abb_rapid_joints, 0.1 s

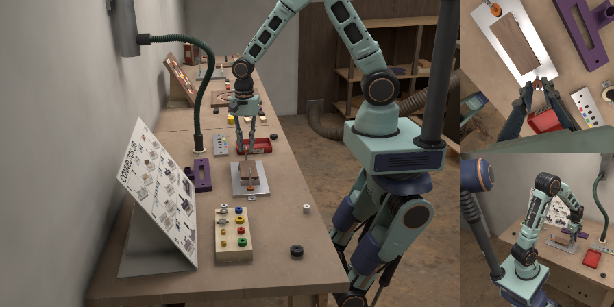R joints 15 26 -1 116 1 38 -92, 445 -121 948, 1 0 -100, 97 -26 1, 23. Torso joints 398. Base. Camera 515 1208 1503, -1 -92 -40, -100 3 -5
MoveAbsJ [15.2,25.7,-1.1,116.1,0.6,37.8,-91.7], vmax, fine, tool0;
g_MoveTo 23.0;
Set_torso [397.6];
Set_base [0.0,0.0,0.0];

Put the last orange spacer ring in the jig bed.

MoveAbsJ [15.5,28.4,-1.0,116.6,0.6,34.7,-91.8], vmax, fine, tool0;
g_MoveTo 17.4;
